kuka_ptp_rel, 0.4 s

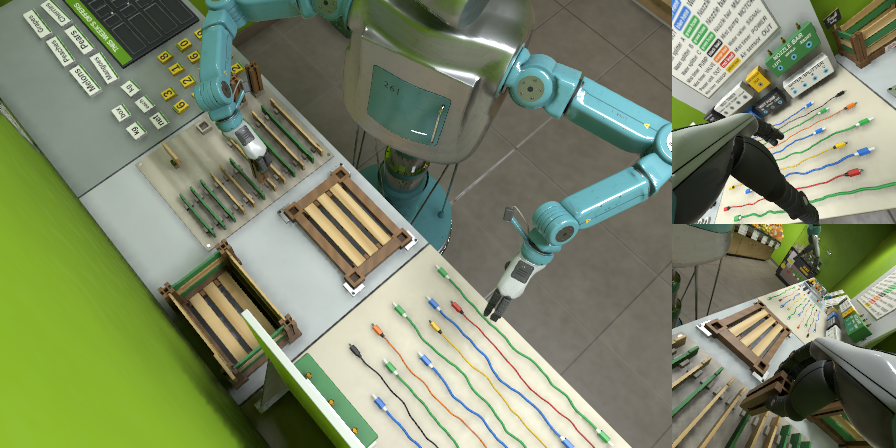R joints 22 66 -23 115 -89 68 138, 376 -281 159, -1 -1 -100, 33 94 -1, 24, tips 15 27 124, 24 66 125, 6 66 126. L joints 34 92 -40 127 60 -53 47, 408 389 219, 0 0 -100, -100 0 0, 96, tips 15 12 123, 21 -106 124, 4 -106 125. Torso joints 411. Base. Camera 901 242 1476, -33 -18 -92, -49 87 0

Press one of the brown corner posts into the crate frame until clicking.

R: PTP_REL {A1 12.76, A2 -16.64, A3 -11.08, A4 -0.73, A5 -14.39, A6 5.97, A7 13.69}
R: GRIP(8.8)
R: SET_thumb({thumb_x -1.2, thumb_y -0.1, thumb_z 0.1})
L: PTP_REL {A1 -0.01, A2 -0.03, A3 0.00, A4 -0.08, A5 0.04, A6 0.03, A7 -0.07}
